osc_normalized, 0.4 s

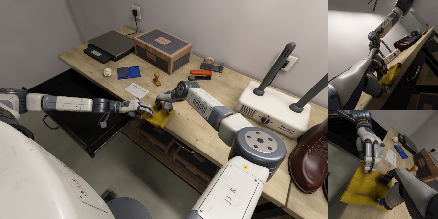R 568 99 915, 0 0 -100, 11 99 0, 46, tips 15 16 124, 23 77 125, 6 77 124, -10 41 62, -21 40 56. L 488 142 912, 47 -57 -67, -43 52 -74, 31, tips 15 -24 124, 24 -70 125, 6 -70 125, -10 -40 66, -21 -39 60. Base. Camera 166 -186 1510, 52 37 -77, 61 -79 3

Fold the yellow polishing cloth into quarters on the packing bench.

[0.000, 0.000, 0.000, 0.000, 0.000, 0.000, 0.09, 0.000, 0.000, 0.000, 0.006, -0.009, 0.000, 0.000, -0.005, 0.006, 0.000, 0.001, 0.007, 0.000, -0.007, 0.007, -0.008, -0.019, 0.026, 0.000, 0.000, 0.000, 0.36, 0.000, 0.000, 0.000, 0.000, 0.000, 0.000, 0.000, 0.000, 0.000, 0.000, 0.000, 0.000, 0.000, 0.000, 0.000, 0.000, 0.000, 0.000]
